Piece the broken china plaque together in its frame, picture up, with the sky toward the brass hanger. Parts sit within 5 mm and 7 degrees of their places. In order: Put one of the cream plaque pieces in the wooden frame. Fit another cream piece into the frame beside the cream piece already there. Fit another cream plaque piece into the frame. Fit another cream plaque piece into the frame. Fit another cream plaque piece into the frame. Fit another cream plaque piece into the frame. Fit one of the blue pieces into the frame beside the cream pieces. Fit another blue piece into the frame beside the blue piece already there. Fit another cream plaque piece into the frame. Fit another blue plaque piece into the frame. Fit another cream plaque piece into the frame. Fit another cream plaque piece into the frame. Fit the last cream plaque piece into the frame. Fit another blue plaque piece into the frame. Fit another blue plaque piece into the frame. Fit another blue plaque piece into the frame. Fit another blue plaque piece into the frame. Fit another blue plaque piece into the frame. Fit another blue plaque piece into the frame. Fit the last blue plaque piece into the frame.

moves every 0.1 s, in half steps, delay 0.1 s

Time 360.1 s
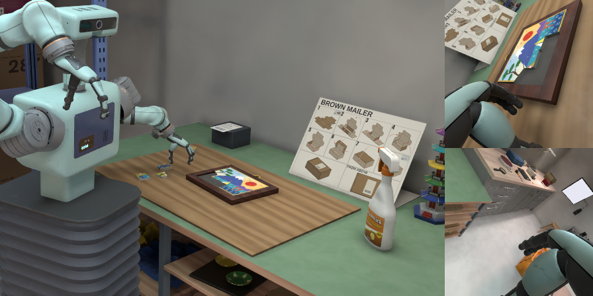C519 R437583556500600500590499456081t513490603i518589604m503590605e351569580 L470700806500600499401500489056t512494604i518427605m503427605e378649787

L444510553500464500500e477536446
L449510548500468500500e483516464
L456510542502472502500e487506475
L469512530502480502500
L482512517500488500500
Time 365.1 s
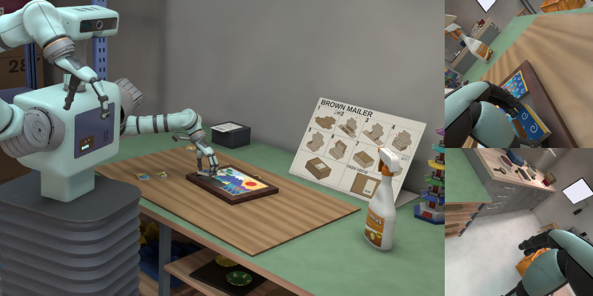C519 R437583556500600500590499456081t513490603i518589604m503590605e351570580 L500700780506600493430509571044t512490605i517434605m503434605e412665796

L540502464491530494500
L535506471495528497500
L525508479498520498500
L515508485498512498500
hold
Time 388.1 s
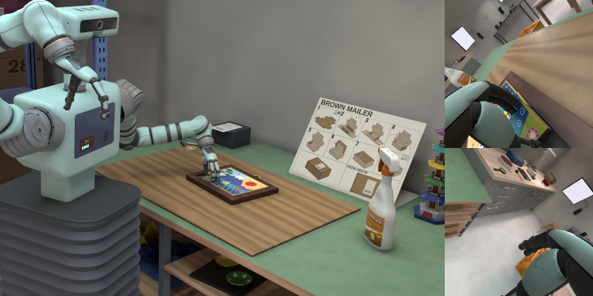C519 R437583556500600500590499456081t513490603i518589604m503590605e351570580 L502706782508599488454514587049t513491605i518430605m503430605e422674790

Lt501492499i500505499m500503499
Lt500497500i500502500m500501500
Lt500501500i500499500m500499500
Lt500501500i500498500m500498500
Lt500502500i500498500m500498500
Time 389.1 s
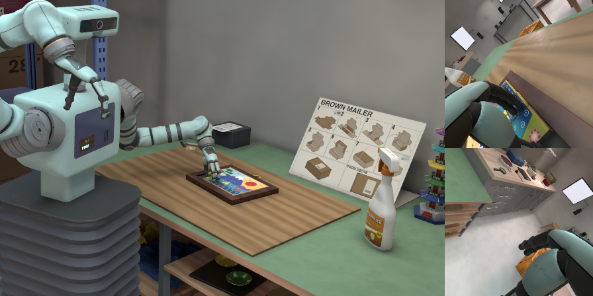C519 R437583556500600500590499456081t513490603i518589604m503590605e351570580 L502707782508599488454514587055t513494605i518427605m503427605e422674790

hold
hold
L500490500
L498484502
L497480503e499496504
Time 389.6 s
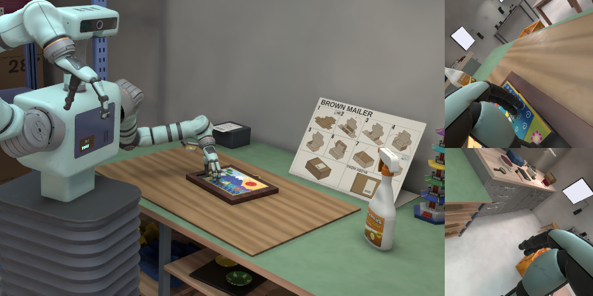C519 R437583556500600500590500456081t513490603i518589604m503590605e351570580 L503705781508599488454514587056t513495605i518427605m503427605e422674790

L499476506500498500500t500499500i500502500m500502500
L497478514500490500500t500496500i500503500
L493484525500482500500t500499500i500501500
L488488536502474500500t500497500i500502500m500501500
L487490544502468502500t500501500i500499500
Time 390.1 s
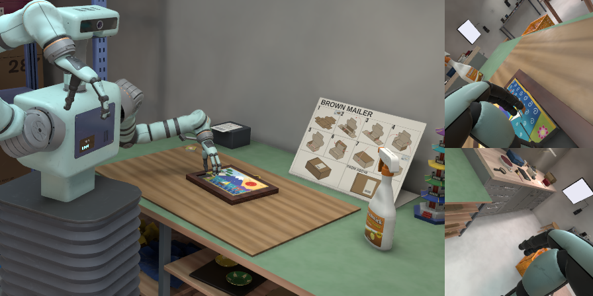C519 R437583556500600500590500456081t513490603i518589604m503590605e351570580 L502701786509599489445514582052t513493605i518429605m503428605e420672791

L488490547502464502500
L488492548503462505500t500501500i500499500
L488494548505462505500e479502493
L488496548505464505500e483502492
L488496548505464507500e484498497
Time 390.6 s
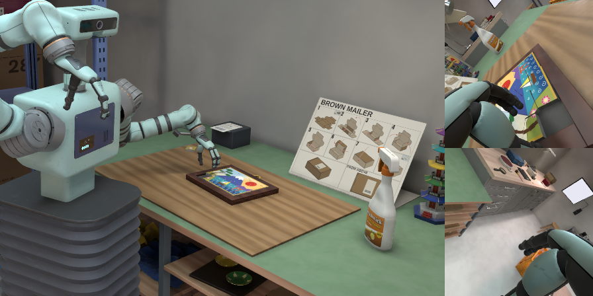C519 R437583556500600500590499456081t513490603i518589604m503590605e351570580 L498699800508600495420509559052t513493605i518428605m503429605e413671790

L488496548505464507500
L488496548503464507500
L490496549503464507500
L490498549503464505500
L488498548501464504500
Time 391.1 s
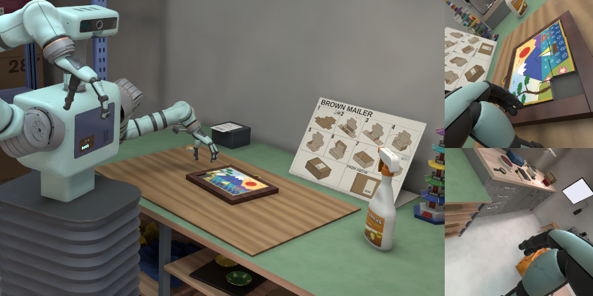C519 R437583556500600500590499456081t513490603i518589604m503590605e351570580 L494699815502600499403502524052t513493605i518428605m503429605e409670791

L488496548501462504500e497502497
L488498548502462502500
L488498548502464500500
L487498550502464500500
L487498550500462500500
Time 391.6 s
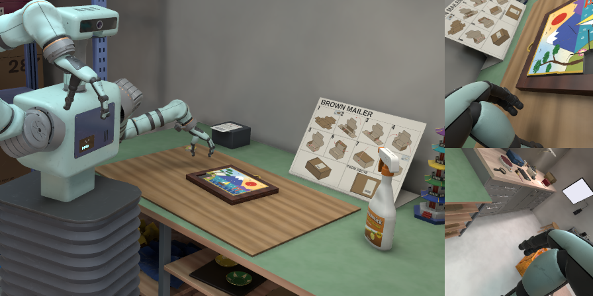C519 R437583556500600500590499456081t513490603i518589604m503590605e351570580 L491699828500600500400500493052t513493605i518428605m503429605e408670790

L488500548500462500500
L490500549502464500500
L489498551502462500500
L488498548502462500500e513506499
L488500548502464500500
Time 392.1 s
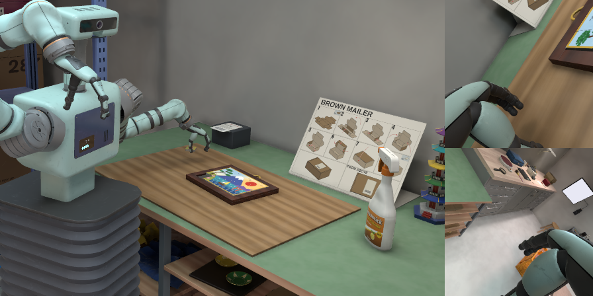C519 R437583556500600500590499456081t513490603i518589604m503590605e351570580 L488700842500600499410500457052t513493605i518428605m503429605e409670791

L488500548500464500500
L487500550500462500500
L487500550502462500500
L488500548502462500500
L488500548502464500500
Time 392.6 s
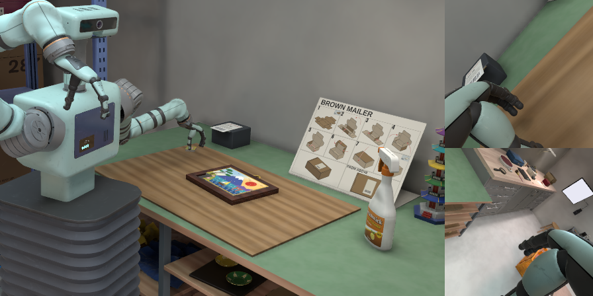C519 R437583556500600500590499456081t513490603i518589604m503590605e351570580 L484701856500600499430500428052t513493605i518428605m503429605e414670792

L488502548502464500500
L487502550502462500500
L489502551502462500500
L488502548502462502500
L488504547500464502500
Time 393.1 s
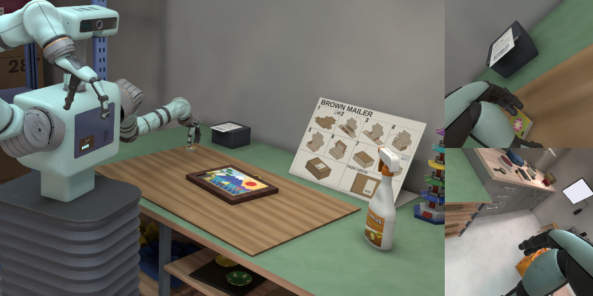C519 R437583556500600500590499456081t513490603i518589604m503590605e351570580 L480702872501600500464500407052t513493605i518428605m503429605e423667796

L488504545502466500500
L492504539502470500500
L494506527502480500500
L496506518502488500500
L496502507500494500500
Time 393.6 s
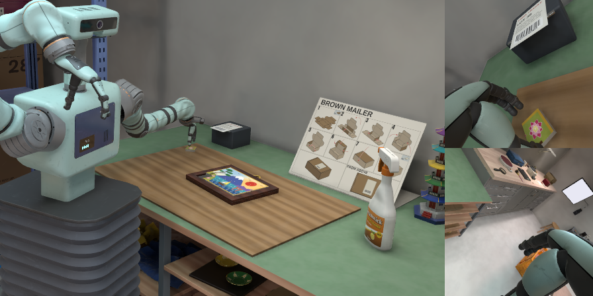C519 R437583556500600500590499456081t513490603i518589604m503590605e351570580 L478704881501600500486500401052t513493605i518428605m503429605e430664798

L498498500500498500500
L500496498
hold
L500498498
L502510498
L502522500
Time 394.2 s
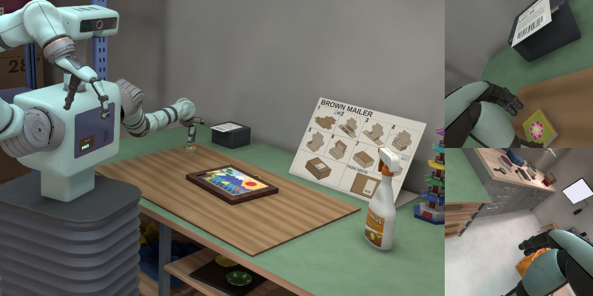C519 R437583556500600500590499456081t513490603i518589604m503590605e351570580 L478705881501600500487500401052t513493605i518428605m503429605e431664799

L502524500
L500520498t500498500i500503500m500503500
L500512498t500492500i500508500m500509500
L500504498t500499500i500502500m500502500
Lt500495500i500503500m500501500
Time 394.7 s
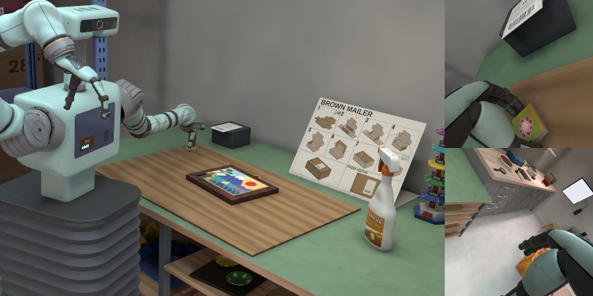C519 R437583556500600500590499456081t513490603i518589604m503590605e351570580 L479711882501600500487500401047t513491605i518431605m503432605e433664798

Lt500491499i500505499m500502499
Lt501488498i500507499m500504499
hold
L500494500t501490498i500507499m500506499
L500486498
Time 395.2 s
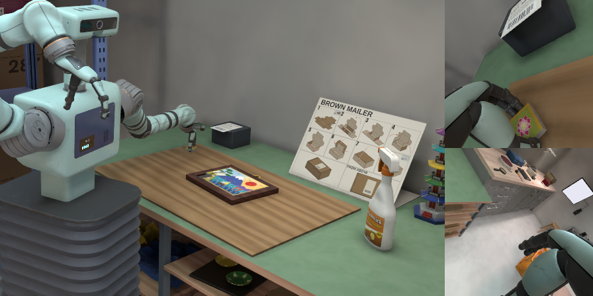C519 R437583556500600500590499456081t513490603i518589604m503590605e351570580 L479711882501600500487500401040t513486604i518434605m503434605e433664798

L499476496500502500500t500490499
L500474492500508500500
L501480486500516500500
L503484478500524500500
L504484472500532500500
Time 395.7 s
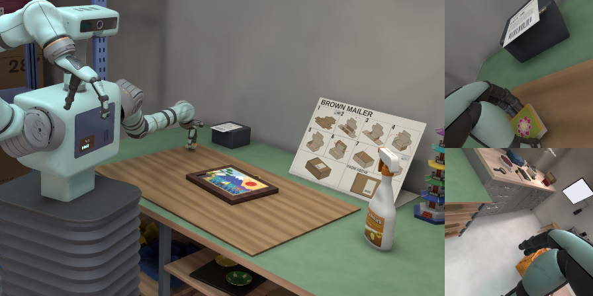C519 R437583556500600500590499456081t513490603i518589604m503590605e351569580 L479707879500600500476500403040t513487604i518435605m503434605e428665797

L504486470500536500500
L506488471500538500500
L505490468500538500500
L507490469498538500500
L505490468498538500500
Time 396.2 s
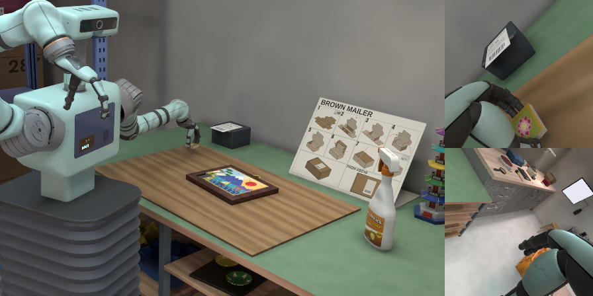C519 R437583556500600500590499456081t513490603i518589604m503590605e351569580 L481704870500600500443500418040t513487604i518435605m503434605e420666796

L507492469500538500500
L507492469500538500500
L505492468498538500500
L505492468498538500500e491502496
L505494468498538500500
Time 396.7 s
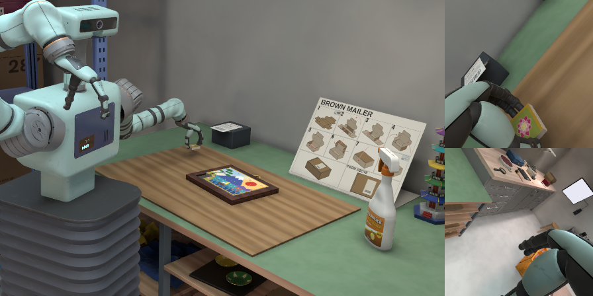C519 R437583556500600500590499456081t513490603i518589604m503590605e351570580 L482703862500600500417500444040t513487604i518435605m503434605e415666795

L507494469498538500500
L506492471500538500500
L506492471500538500500
L505494468500536500500
L505494468498536500500
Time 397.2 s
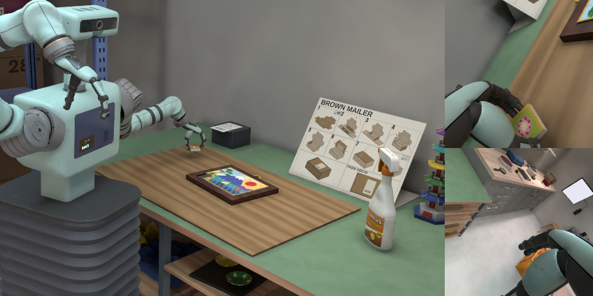C519 R437583556500600500590499456081t513490603i518589604m503590605e351570580 L483702854500600500404500473040t513487604i518435605m503434605e414665796

L507494469498538500500
L507494469500538500500
L507496469500538500500
L504496470498538500500
L505494468498538500500
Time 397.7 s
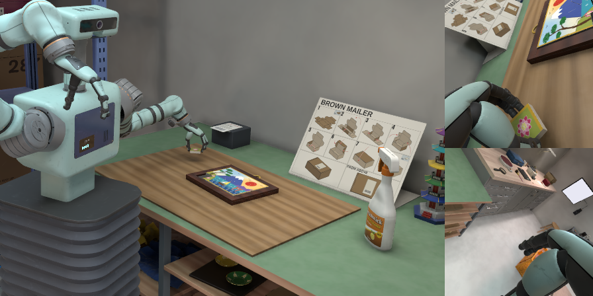C519 R437583556500600500590499456081t513490603i518589604m503590605e351570580 L485701846500600500400500510040t513487604i518435605m503434605e414664797

L507494469500538500500
L507496469500536500500e515498505
L507496469500536500500e516500503
L507494469500538500500
L507496469500538500500
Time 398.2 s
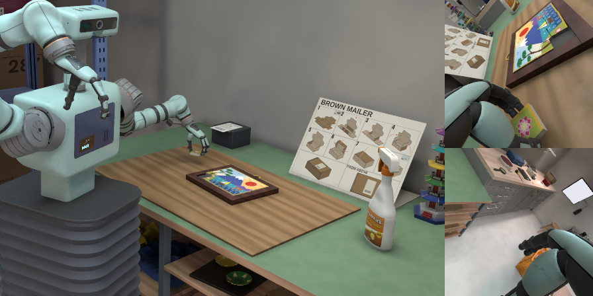C519 R437583556500600500590499456081t513490603i518589604m503590605e351570580 L487701837500600500410500544040t513487604i518435605m503434605e417663798

L505496468500538502500
L504496470498538502500
L504496470498538500500
L507496469500538500500
L507496469500538500500
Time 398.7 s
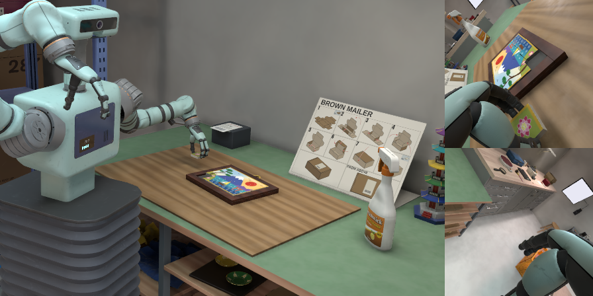C519 R437583556500600500590499456081t513490603i518589604m503590605e351570580 L488701829500600500433500574040t513487604i518435605m503434605e421661800

L505496468500536500500
L505496468500536500500
L507496469500538500500
L507496469500538502500
L505496468502538502500e520496502
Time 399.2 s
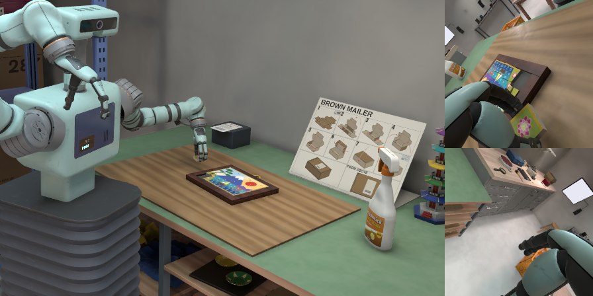C519 R437583556500600500590499456081t513490603i518589604m503590605e351570580 L490700820500600500467500594040t513487604i518435605m503434605e426658802

L505498468502538500500
L507498469500536500500
L505496468500536500500
L505496468502538500500
L505498468502538500500
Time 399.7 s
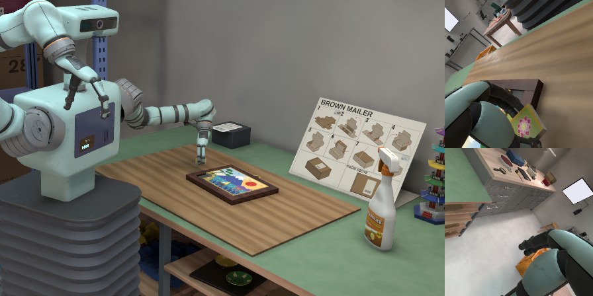C519 R437583556500600500590499456081t513490603i518589604m503590605e350569580 L491701812500600502499498600040t513487604i518435605m503434605e430657803

L505498468502538500500
L505498468500538500500
L504498470500536500500e517482508
L505498468502536500500e517482508
L505500468502538500500e517480508
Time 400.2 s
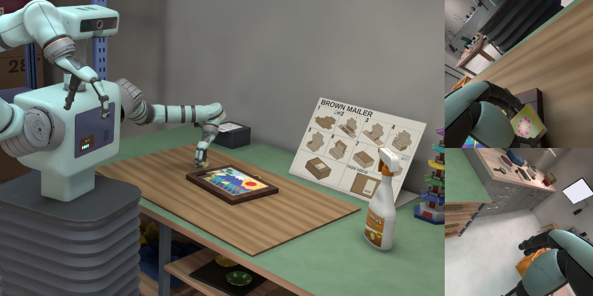C519 R437583556500600500590499456081t513490603i518589604m503590605e351569580 L493701803500600504538496592040t513487604i518435605m503434605e435653804

L507500469500538498500e519482506
L504500470500538498500e520484504
L504500470500536500500e522480505
L504502470500534500500e522486503
L503502474500530500500
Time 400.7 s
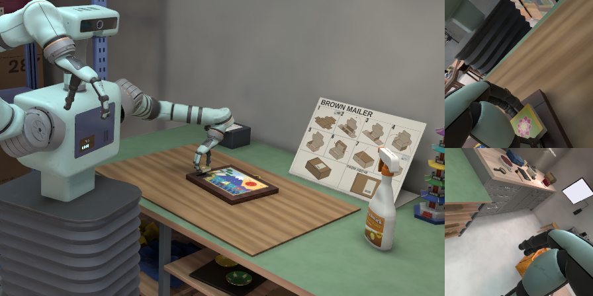C519 R437583556500600500590500456081t513490603i518589604m503590605e351569580 L494702795502600504566495575040t513487604i518435605m503434605e440648805

L502504482498522500500
L501504488498514500500
L499502494
L500498498500502500500
hold
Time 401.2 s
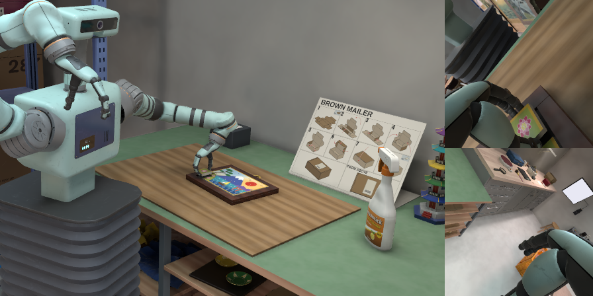C519 R437583556500600500590500456081t513490603i518589604m503590605e351570580 L495704791503600503576496564040t513487604i518435605m503434605e443648805

hold
L500502500500502498500
L502506500500504498500
L502504500e506494501
L500504500e503490503
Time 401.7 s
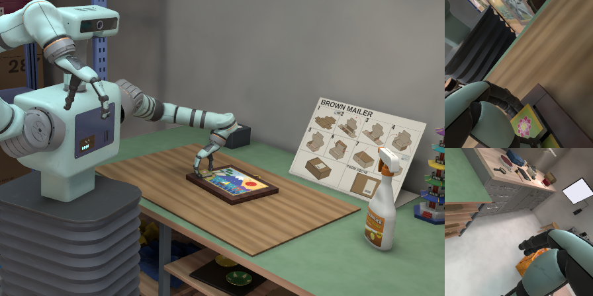C519 R437583556500600500590500456081t513490603i518589604m503590605e351570580 L495705791504600503578495563040t513487604i518435605m503434605e443649804

L498502500
L498500500
hold
Lt500491499i499505500m501503500
Lt500497500i500502500m500501500
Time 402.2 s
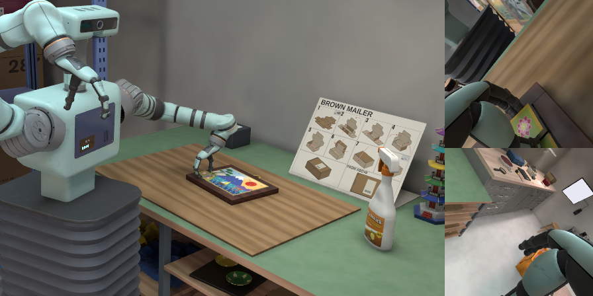C519 R437583556500600500590500456081t513490603i518589604m503590605e351570580 L495706792504600503578495563040t513487604i518435605m503434605e444648805

Lt500501500i500499500m500499500
Lt500501500i500499500
Lt500502500i500498500m500498500
Lt500502500i500498500m500498500
Lt500502500i500498500m500498500
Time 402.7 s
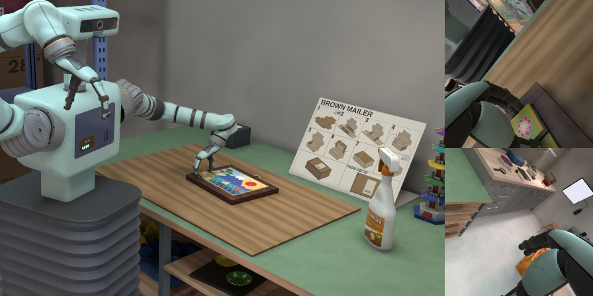C519 R437583556500600500590500456081t513490603i518589604m503590605e351570580 L495706792504600503578495563045t513490605i518433605m503432605e444648805

hold
Li500499500
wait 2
L498490500
L498482498
L499474496
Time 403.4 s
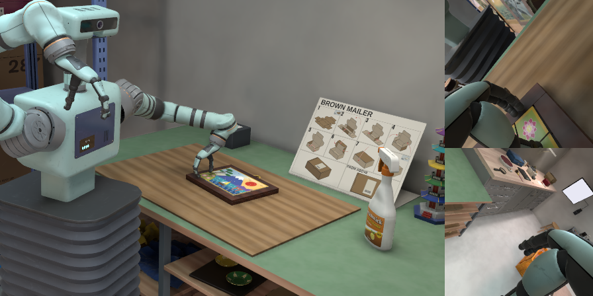C519 R437583556500600500590500456081t513490603i518589604m503590605e351570580 L495705792504600503578495563047t513491605i518431605m503431605e444648805

L500470492500498500500
L501470476500494502500
L503470456500490502500t500502500i500497500m500497500
L504472433497486503500t500508500i500491500m500492500
L505474417495482505500t500513500i500487500m500487500
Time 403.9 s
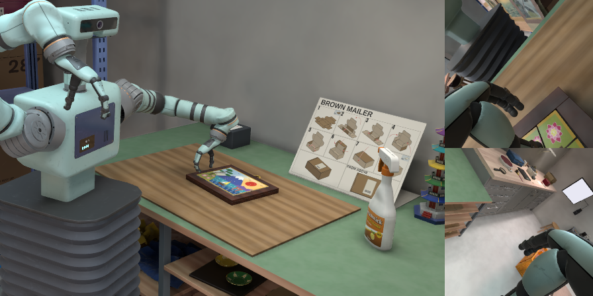C519 R437583556500600500590500456081t513490603i518589604m503590605e351570580 L496698784502600503574496567050t513492605i518430605m503429605e444643807

L505476407495480503500i500489500m500489500
L506480403496478501500e512516492
L505484401496478501500e515526489
L505484401496478499500e522528484
L507486401498478500500
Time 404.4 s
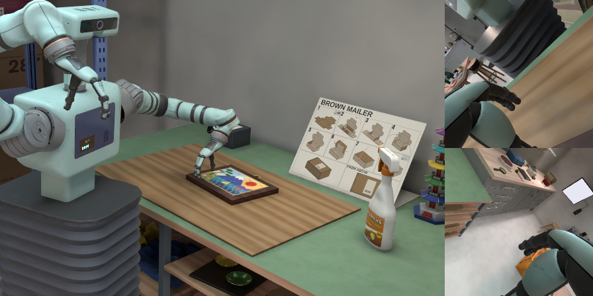C519 R437583556500600500590500456081t513490603i518589604m503590605e351570580 L497693758500600501560499580075t513504604i518417605m503417605e448644805

L506488405498480500500
L505490419498482500500
L504490433498484500500
L502492453498490500500
L502496472498494500500
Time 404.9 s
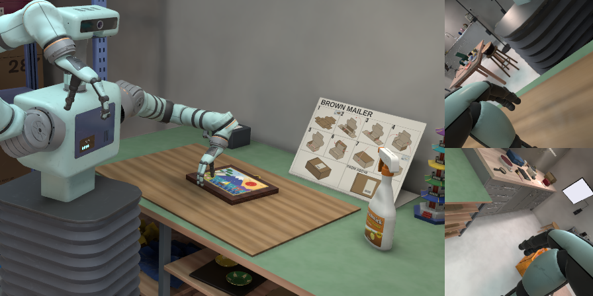C519 R437583556500600500590500456081t513490603i518589604m503590605e351570580 L499690736500600501546499589075t513504604i518417605m503417605e456649801

L501496488
hold
hold
hold
L498498500
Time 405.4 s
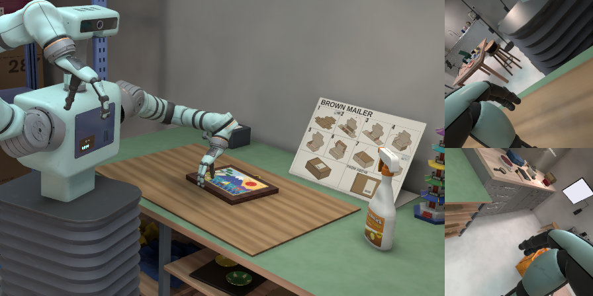C519 R437583556500600500590500456081t513490603i518589604m503590605e351570580 L499690734500600500544500590075t513504604i518417605m503417605e457650800

hold
hold
hold
hold
hold
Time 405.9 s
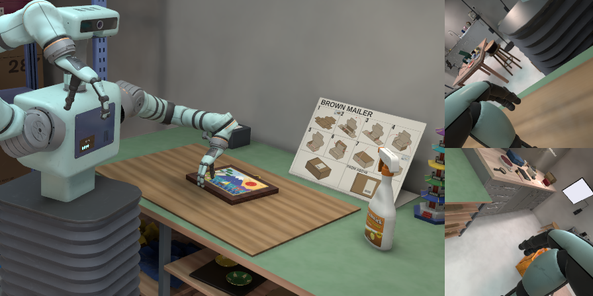C519 R437583556500600500590500456081t513490603i518589604m503590605e351570580 L499690734500600500544500590075t513504604i518417605m503417605e457650800

done
